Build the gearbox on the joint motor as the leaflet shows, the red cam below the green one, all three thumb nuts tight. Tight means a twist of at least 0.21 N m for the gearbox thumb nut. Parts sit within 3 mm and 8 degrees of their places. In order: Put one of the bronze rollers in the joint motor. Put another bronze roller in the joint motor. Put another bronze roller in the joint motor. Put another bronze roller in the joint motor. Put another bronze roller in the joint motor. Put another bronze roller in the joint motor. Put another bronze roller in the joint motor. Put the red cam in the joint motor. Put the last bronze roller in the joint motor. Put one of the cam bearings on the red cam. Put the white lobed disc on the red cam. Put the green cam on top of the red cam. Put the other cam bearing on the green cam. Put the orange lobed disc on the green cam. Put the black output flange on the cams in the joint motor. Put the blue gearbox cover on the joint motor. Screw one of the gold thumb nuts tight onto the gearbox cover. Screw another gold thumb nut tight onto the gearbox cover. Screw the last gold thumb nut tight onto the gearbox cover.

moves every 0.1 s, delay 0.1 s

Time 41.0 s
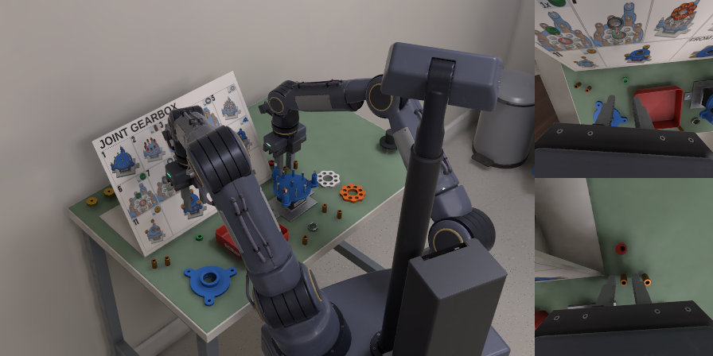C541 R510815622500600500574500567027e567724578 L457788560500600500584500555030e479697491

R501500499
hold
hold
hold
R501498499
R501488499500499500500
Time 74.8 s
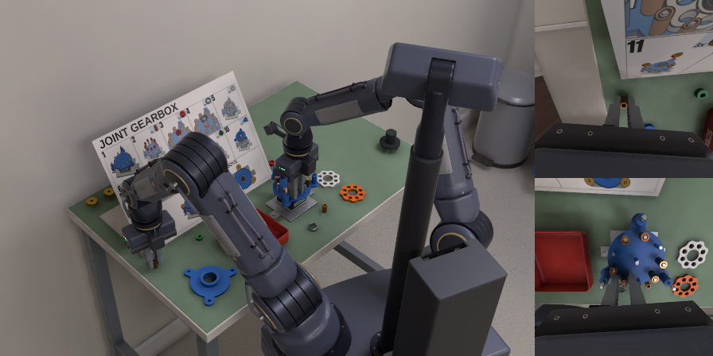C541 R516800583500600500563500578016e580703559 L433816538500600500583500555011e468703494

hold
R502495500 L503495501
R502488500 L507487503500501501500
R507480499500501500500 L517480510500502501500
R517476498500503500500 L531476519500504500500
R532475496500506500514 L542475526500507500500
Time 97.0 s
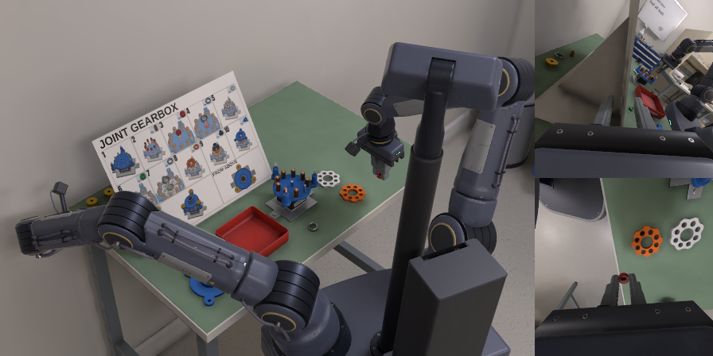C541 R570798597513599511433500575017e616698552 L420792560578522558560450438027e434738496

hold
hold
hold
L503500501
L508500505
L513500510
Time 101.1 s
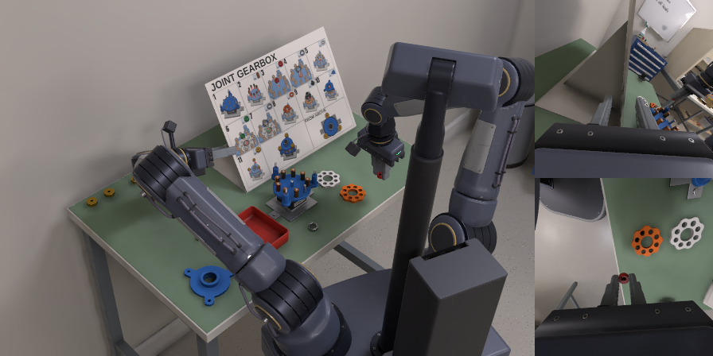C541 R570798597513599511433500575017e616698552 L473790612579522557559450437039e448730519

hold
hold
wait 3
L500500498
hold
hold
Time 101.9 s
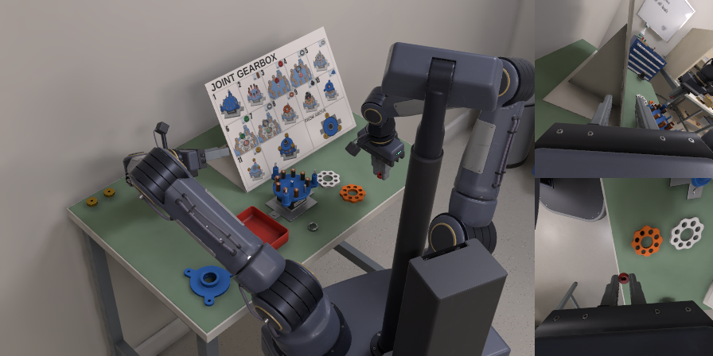C541 R570798597513599511433500575017e616698552 L470789610579522557559450437039e447730518

hold
L491499505498497505487
L481501512495494511500
L472507519491491519500
L467513523487488526500
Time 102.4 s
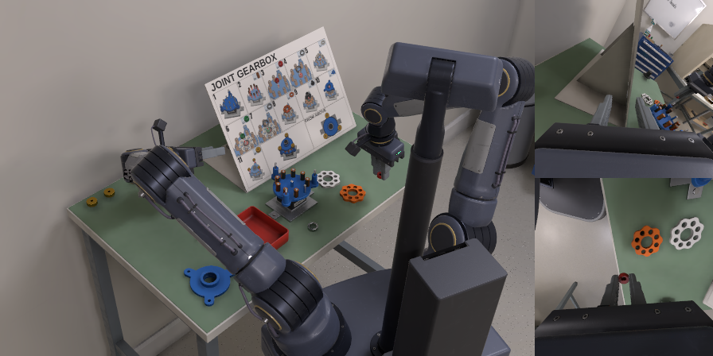C541 R570798597513599511433500575017e616698552 L466790612575530559565453441039e449728518

L464515522484487528500
L464515520482486528500
L465517518479486526500e536495532
L466517517477485525500e539505541
L466519516476486522500
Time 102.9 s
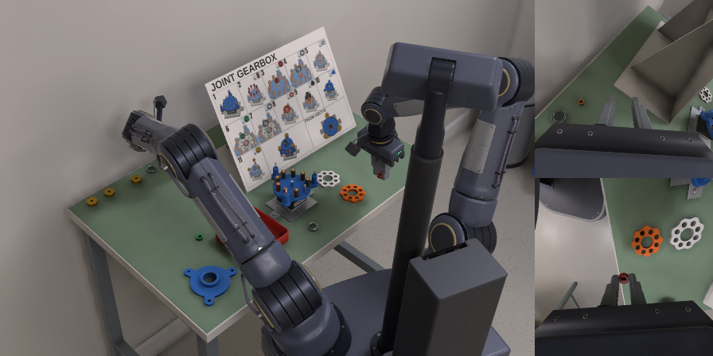C541 R570798597513599511433500575017e616698552 L447798623536575555593477470026e462723529

L466521515476487520500
L475522510481490514500
L486520505487493509500
L493513501493496505500
hold
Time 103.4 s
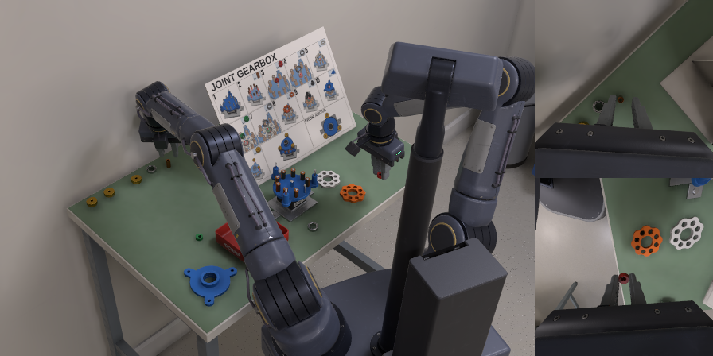C541 R570798597513599511433500575017e616698552 L433809630503596526600499494026e473739549

hold
hold
L501503499
L501506500
L500509500
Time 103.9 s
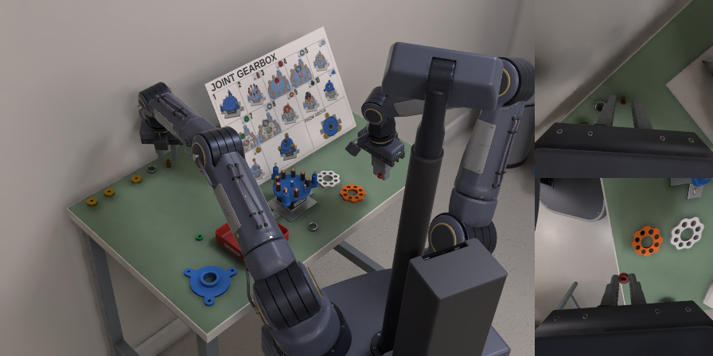C541 R570798597513599511433500575017e616698552 L432811630501597524600500495026e473741550

L500509499
L500508499
L501505499
L500504499
L500502499500500500474
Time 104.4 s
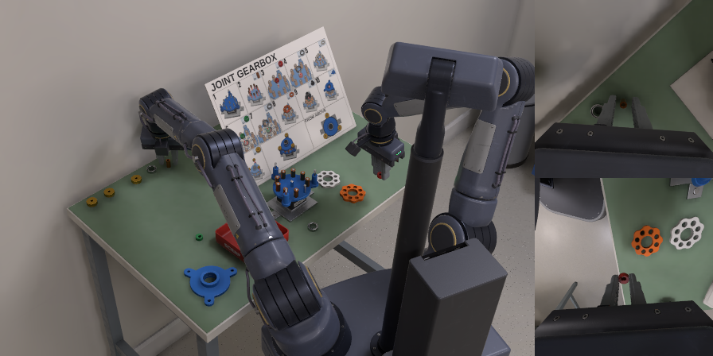C541 R570798597513599511433500575017e616698552 L432815630501597524600500495026e473742551

hold
hold
hold
hold
hold
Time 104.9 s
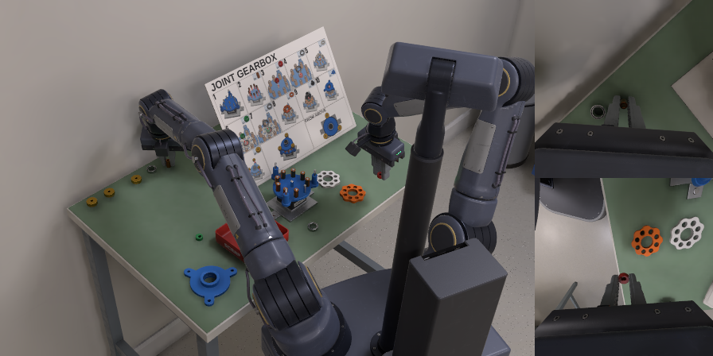C541 R570798597513599511433500575017e616698552 L432816630501597524600500495011e473743551

L501497499
L503489497
L506478494
L516469484500501500500
L528466473500502500500
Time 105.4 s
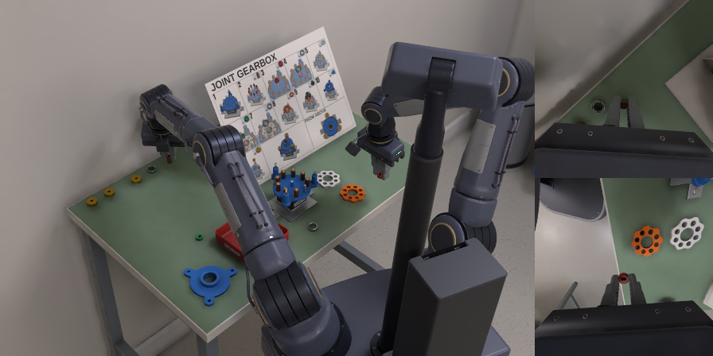C541 R570798597513599511433500575017e616698552 L434810629501597524600500495011e474739549

L539467466500503500500
L544474464499503500500
L547480466499503500500e528459469
L550483467499503500500e527464468
L552485467499503500500e525469467
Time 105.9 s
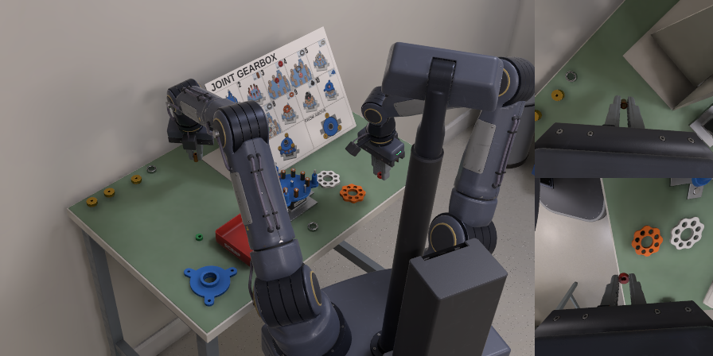C541 R570798597513599511433500575017e616698552 L456796612502597525600500490011e486713534

L552487469499503500500e522475468
L554488471500504499500e521479469
L555489473500504499500e519482471
L555491475499504500500
L557492477499503500500
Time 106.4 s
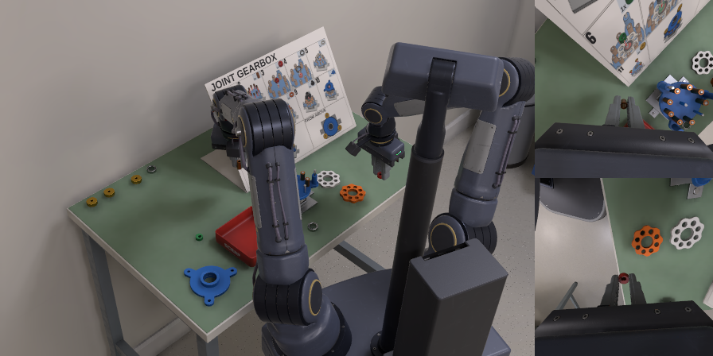C541 R570798597513599511433500575017e616698552 L484790597504597524599500484011e498699516

L558494479500503500500
L557496481500503500500
L555500485
L549504488499502500500
L536510492
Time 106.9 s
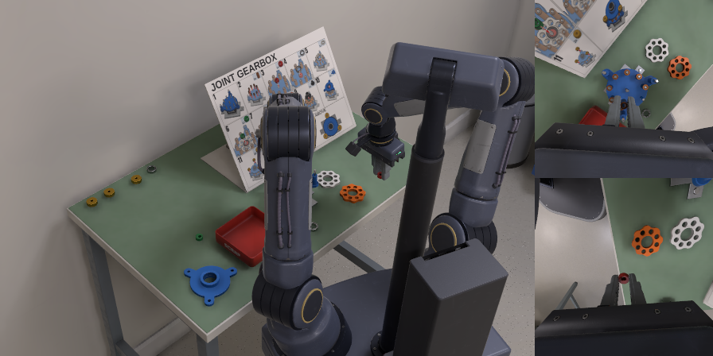C541 R570798597513599511433500575017e616698552 L514788588505597524598500480011e508694505

L521513496500501499500
L508509498
hold
R500499499
hold
hold
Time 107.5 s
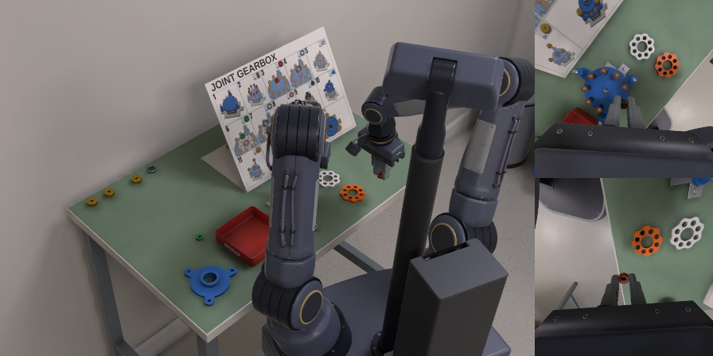C541 R570798597513599511433500575017e616698552 L522792587506597523598500478011e513695507

hold
hold
L499499499
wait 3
L500502499
L499504499
L499505499
L500504499501500500500
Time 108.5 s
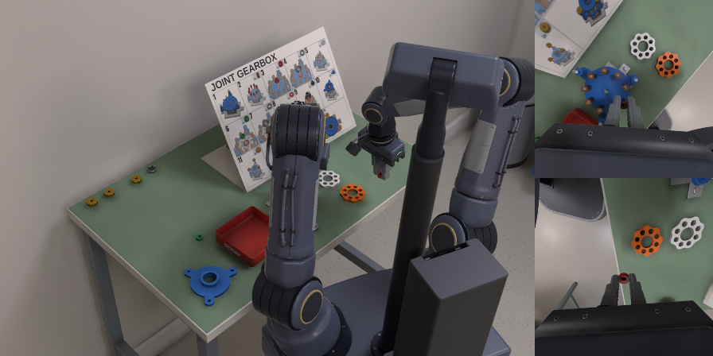C541 R570798597513599511433500575017e616698552 L522794587505597523598500478011e512695507

L500505499
L500507498
L500508498
L500508499
L500508499
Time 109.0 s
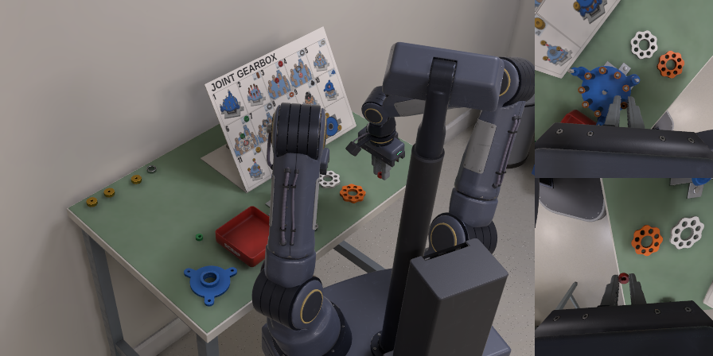C541 R570798597513599511433500575017e616698552 L522797587505597524598500478011e513695509

L500507499
L499505499
L499503498
hold
hold
L500500499500500500510
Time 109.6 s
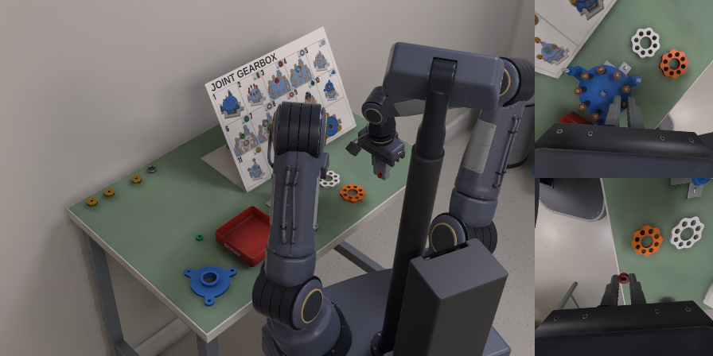C541 R570798597513599511433500575017e616698552 L522800587505597524598500478011e513696510

L500500499500500500505
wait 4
L500500499
hold
L500495499
L500488499
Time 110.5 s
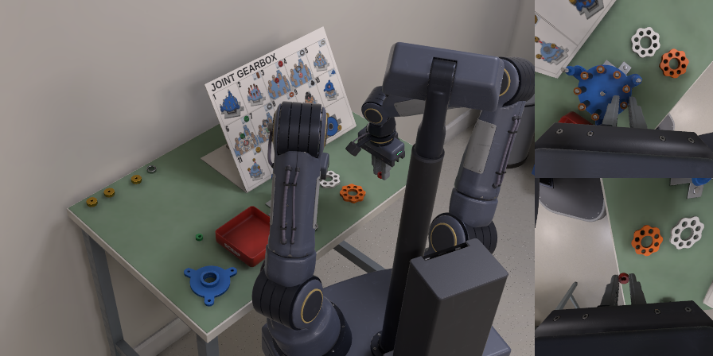C541 R570798597513599511433500575017e616698552 L522800587505597524598500478016e513696511

R498495499 L495480499e499497490
R495488499 L486474500500499500500e494496487
R484481498 L472474502500497500525
R468478497 L454481506500495500500
R455480496 L442491510500495500500
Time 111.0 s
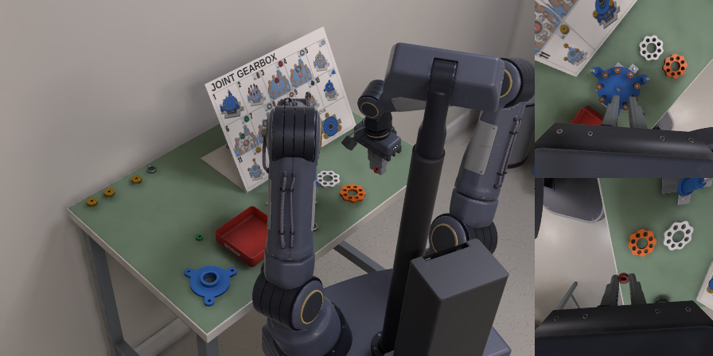C541 R566792597512599511433500575017e616698551 L513789588505597524598500481016e510694505

R448484496 L438498512500494500500
R446488495500501500500 L440503513500493500500
R445491494 L441506515500493500500
R445496495 L442508518500492501500
R443501495 L441509520500492501500
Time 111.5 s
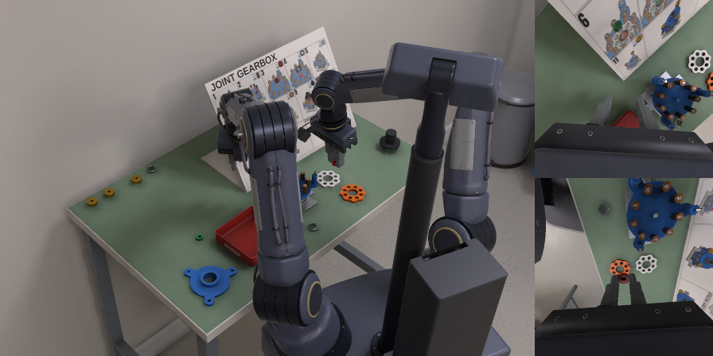C541 R538786595513599511434500575017e601701560 L481790595502597524600500493041e500697512

R450509496 L444511521500492500500
R457516496 L443512523500492500500e483523535
R471521497 L445513524501492500500
R485521498 L447514526501492501500
R495515499 L448515527501492501500
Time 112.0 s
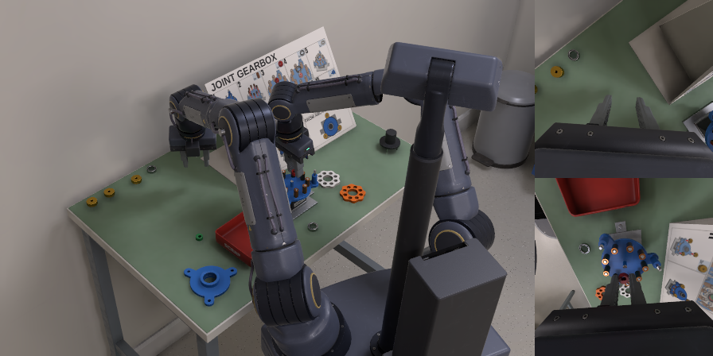C541 R515793593513598511434500575017e580708567 L450797607499597524600499507041e490708529

R500506500 L451516529500493500500
L453518530500494500500
L457521530501495501500
L467520524501496501500
L479518516
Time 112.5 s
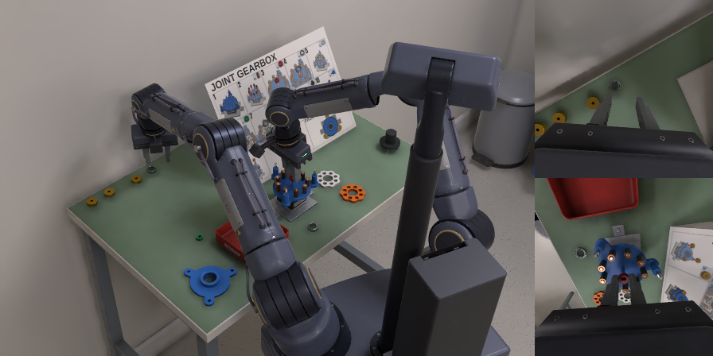C541 R515796593513599511434500575017e578709568 L425807622496597523598500519041e475731545

L490512508501499500500
L497506503
hold
R501500499
hold
hold
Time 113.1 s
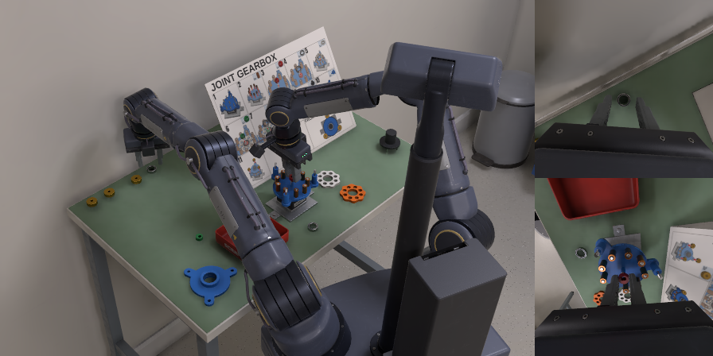C541 R515796593513599511434500575017e578709568 L421812625496597524598500520041e470742549

hold
L502498500
hold
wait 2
R501500499 L501502499
R501502499501500500500 L501506499
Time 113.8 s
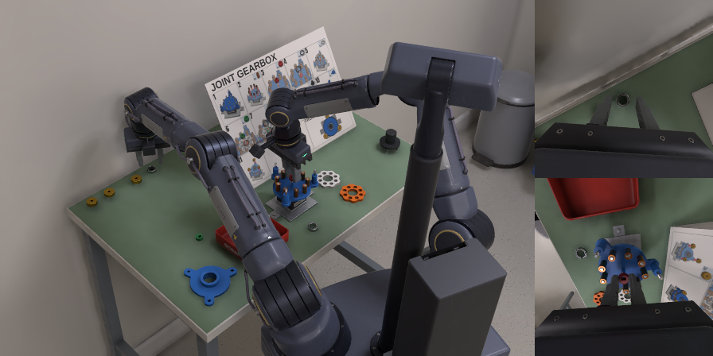C541 R515796593513599511434500575017e578709568 L421811626495597524598500520041e470742549

R501503499 L501509499
R501503499 L500508499
R501505499 L501507499
R501507500 L501506499
R501509500 L501504500
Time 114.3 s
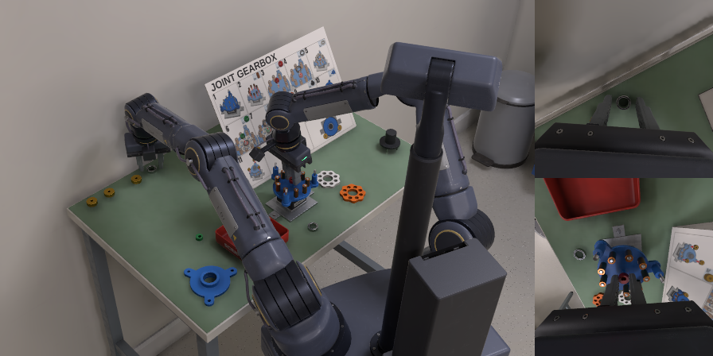C541 R515798593513598512434500575017e577709568 L421816626495597524598500520041e469744549

R501508499 L501502499
R501505499
R501503499
hold
hold
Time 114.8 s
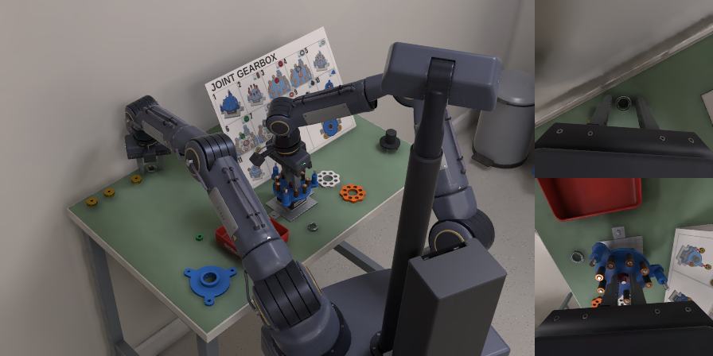C541 R515802593513598512434500575017e576710569 L421817626496597524598500520041e469744550

R501500500500500500510 L501499500500500500460
R501500500500500500506
L501499499
hold
R501499499
hold
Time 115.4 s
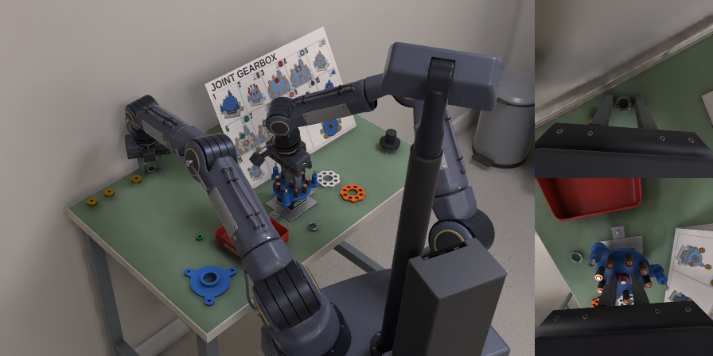C541 R515802593513598512434500575023e576711569 L421817626496597524598500520030e469745550

hold
hold
R501498499 L502498498
R501492499 L505490496
R501484499500501500500 L510481492
R504475498500505500500 L523473483500502501500
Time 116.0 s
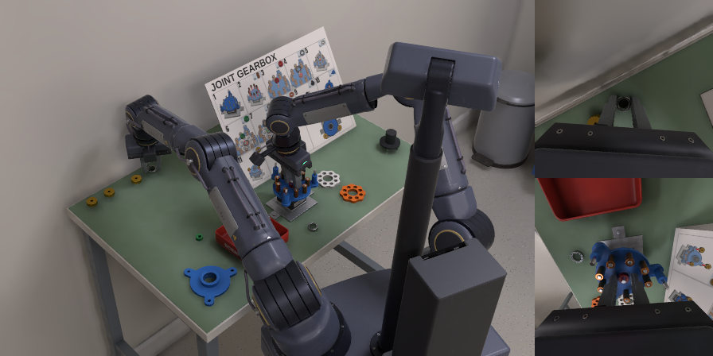C541 R515801593513598512434500575023e577710569 L421816625496597524598499520024e470743549

R509471496499512501507 L537472474500503501500
R521470492499523503500 L546474470500503500500e532448476
R533472489498534503500 L550476469499504500500
R540479487498540504500 L552479471499504500500
R539486487499541504500 L552481474499504500500
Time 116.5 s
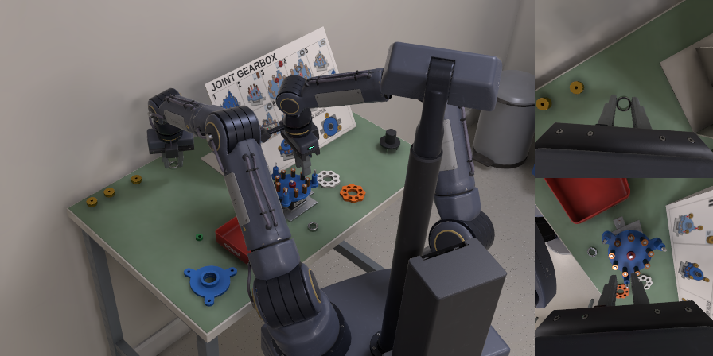C541 R523786590513599506462499592023e586704563 L440803613496597525599500515024e484717538

R539491487500542504500 L555482475499505499500
R539494487500542504500 L555483476499505500500
R539498488501542504500 L555485479500505500500
R540500488501541504500 L557485481500505500500
R542504487502540503500 L559487482499505499500
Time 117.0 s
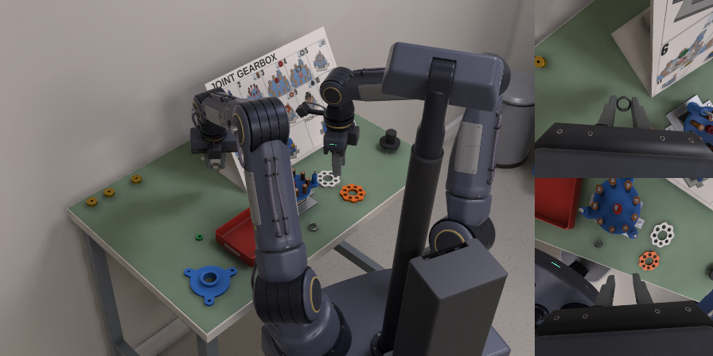C541 R543782584506600498537500593030e606697551 L469794601498597525600501507024e497702522

R542508487502538503500 L560489484499505500500e524489479
R532512490502528502500 L559493486500505500500e525492483
R521513494501517501500 L558497489500504500500
R510509497500508500500 L554506492500503499500
R503503498500503500500 L546513495500502499500
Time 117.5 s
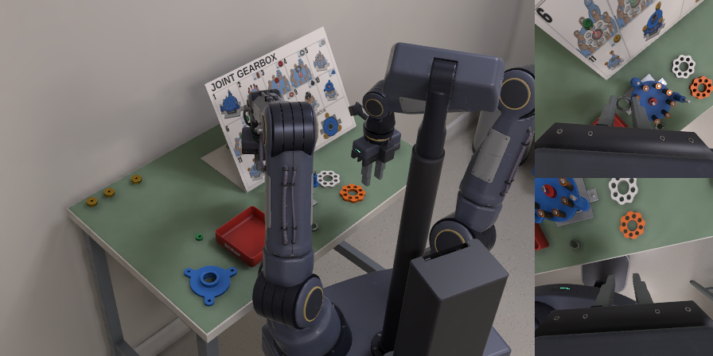C541 R562787579500600500581500558030e621695539 L501789594500597524600501498024e510696511

L530518497500502500500
L514519498
L504512499
L500504499
hold
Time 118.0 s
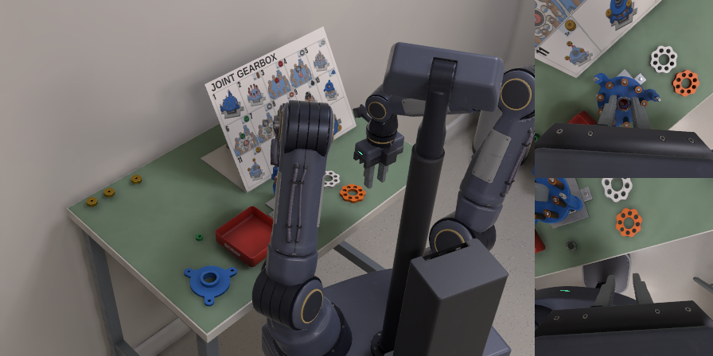C541 R563788579499600500583501556030e621695539 L515798593501597524600501495024e516698514

R500499499
hold
hold
R499499499 L499499499
hold
L499500498
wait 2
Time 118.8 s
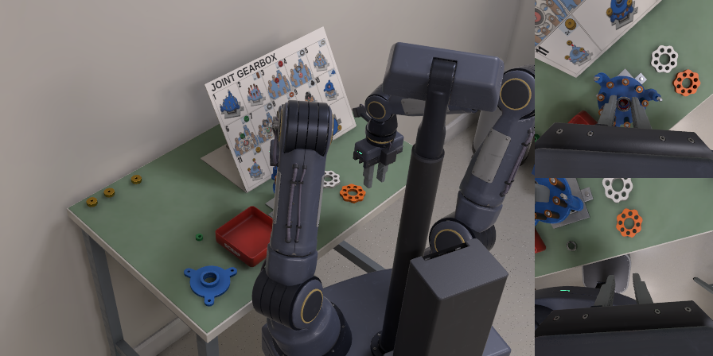C541 R562788579500600500583501556030e621695539 L514798593501597524600500495024e516697514

hold
L500501500
L499503501500500499500
R499500499 L499503500
L500503499
L500505499
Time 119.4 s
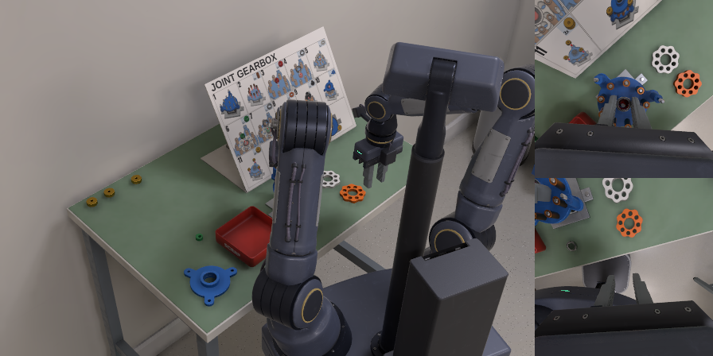C541 R562788579500600500583501556030e621695539 L514799593502597524600500495024e516698514

L500506499
R500499499 L500505499
L500503499
hold
hold
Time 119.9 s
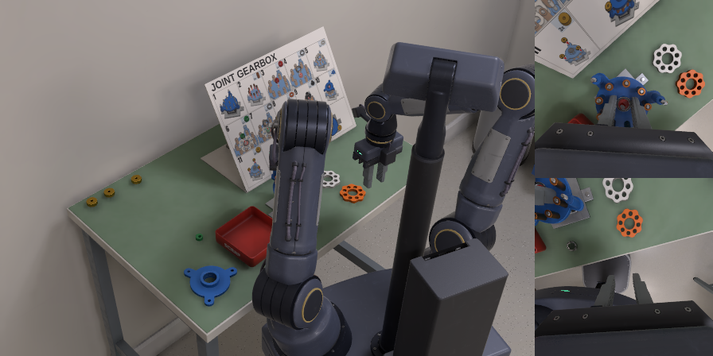C541 R562788579500600500583501556030e621695539 L514802593502597524600499495024e516698516

L500500499500500500510
L500500499500500500505
hold
hold
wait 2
R500499499500500500540 L500495499
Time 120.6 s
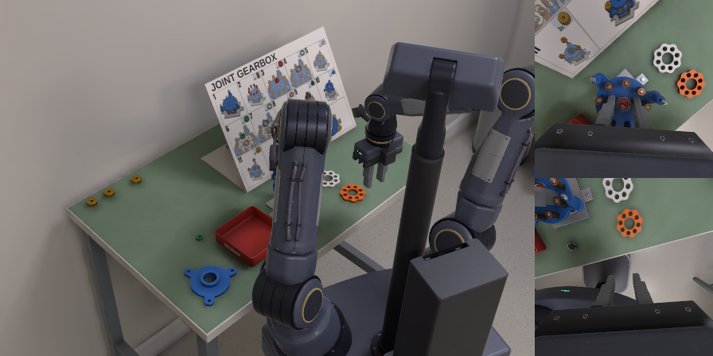C541 R562788579500600500583501556030e621695539 L514802593502597524600499495029e516699516

R500499499500500500540 L500488499
R498497502500500500540 L498480498500501500500
R495494507501499500540 L495476496500503500500
R488497517501498499540 L484477490499508500504
R480506529500497499531 L468484482497513501500
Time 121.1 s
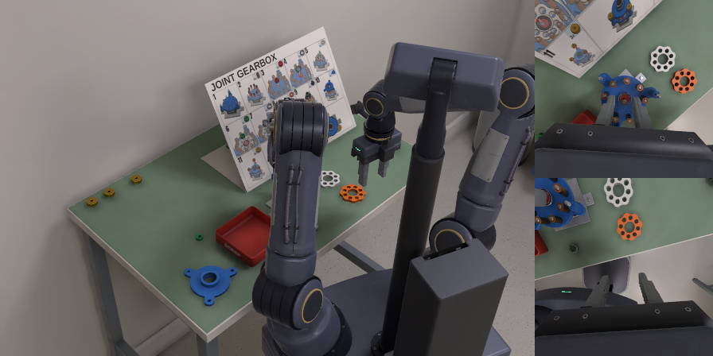C541 R561787581499600500582500557057e620695540 L513793592502597524600500492029e514697512

R474515538500495500500 L454493475495518501500e469496487
R472521541500494500500 L447503471494523502500
R473525540500494500500 L447511469493526503500
R474528540501493501500 L446515469493528504500
R477529536501494501500 L448518470494528504500
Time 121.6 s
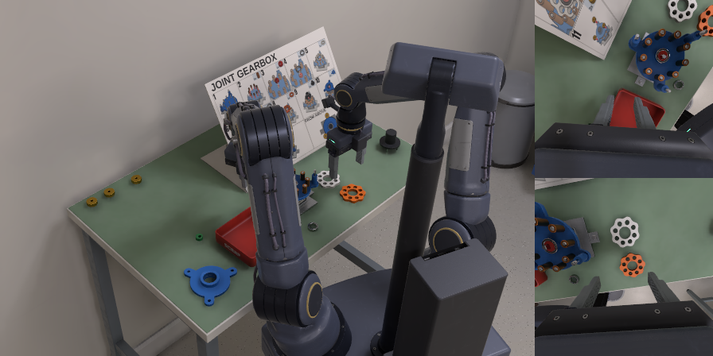C541 R547797601501600499577500564081e602699558 L488794578506599512589500454033e498695505

R480529531501495500500 L448521471495528504500
R484527524501496500500 L450524472495526505500
R490522515 L455525475496521505500
R496515507501499501500 L465525480497516504500e489507512
R499506502 L477522487498510503500e494507513
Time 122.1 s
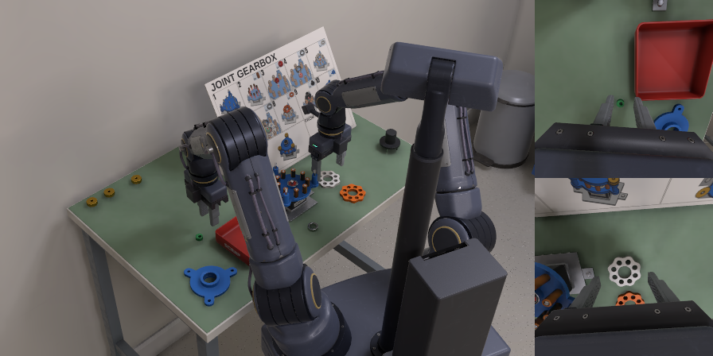C541 R538811615501600500572500569081e589709572 L462806564502600501560500420033e486698506

L488515493499506502500e496505510
R500499499500500500500 L495506496e498502505
hold
hold
hold
hold
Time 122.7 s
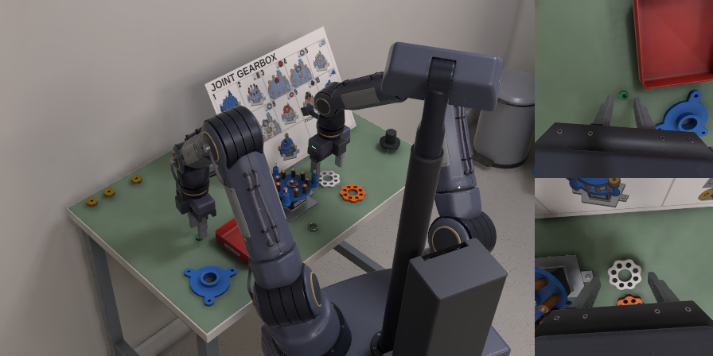C541 R538811615500600500572500570081e588710573 L457811561500600500554500416033e484700510

hold
L501500500
hold
L501499500
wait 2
R502504499
R503508499
R502511499
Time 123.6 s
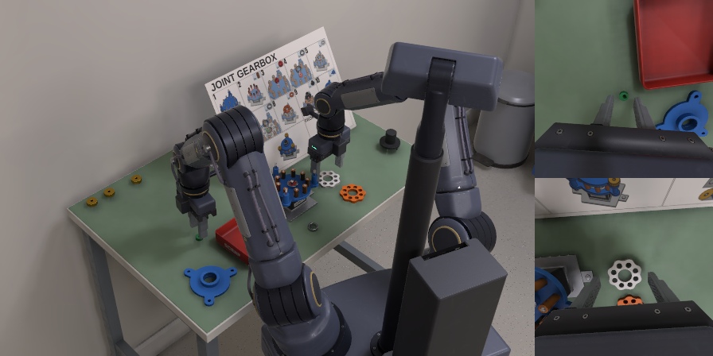C541 R538812615500600500572500570081e588710573 L457811562500600500554500416033e484700510

R501510499
R501507499
R501504500500500500460
R501502500500500500460
R501500499500500500460
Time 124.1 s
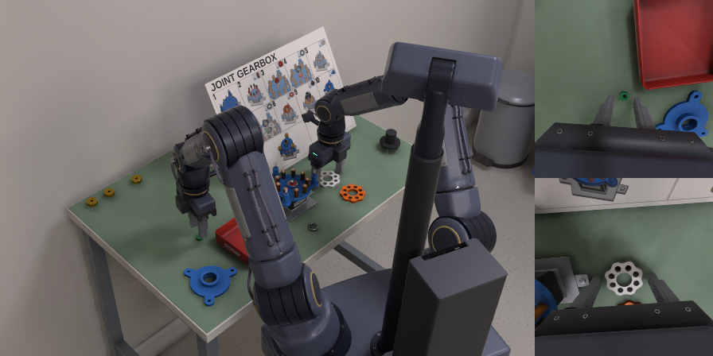C541 R538817615500600500572500570081e587712575 L457811562500600500554500416033e484700510

R501499499500500500460
R500499499500500500490
R500499499500500500490
R500497499500500500490
R500488499
